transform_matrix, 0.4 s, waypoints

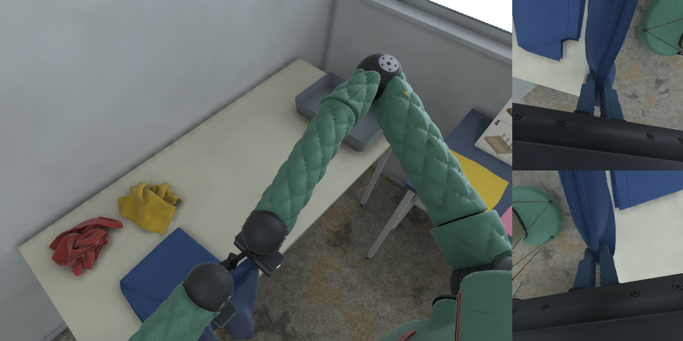R 503 41 388, 13 1 -99, 99 4 13, 8. L 498 188 388, 13 1 -99, -99 -3 -13, 9. Base. Camera 271 263 1219, 42 -41 -81, -71 -71 -1
right matrix: -0.041 0.991 0.128 0.503 0.999 0.040 0.009 0.041 0.004 0.128 -0.992 0.388; gripper: 0.008
left matrix: 0.035 -0.991 0.128 0.498 -0.999 -0.035 0.006 0.188 -0.002 -0.128 -0.992 0.388; gripper: 0.009
base: 0.000 0.000 0.000

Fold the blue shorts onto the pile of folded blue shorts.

right matrix: -0.041 0.998 0.040 0.542 0.999 0.040 0.005 0.042 0.004 0.040 -0.999 0.350; gripper: 0.006
left matrix: 0.036 -0.992 0.119 0.537 -0.999 -0.035 0.010 0.190 -0.006 -0.120 -0.993 0.350; gripper: 0.005
